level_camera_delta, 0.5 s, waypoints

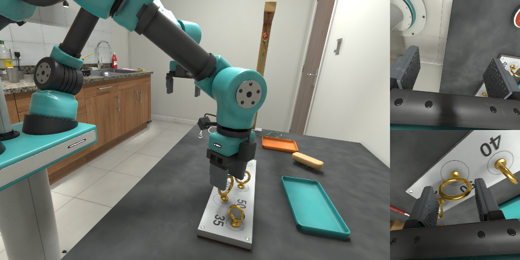R 87 249 423, -1 100 0, 71 0 70, 54. L -34 131 800, 0 100 0, 96 0 -27, 94. Camera 331, 2 33 95, 100 -6 0

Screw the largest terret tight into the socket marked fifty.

R500501500501402499460
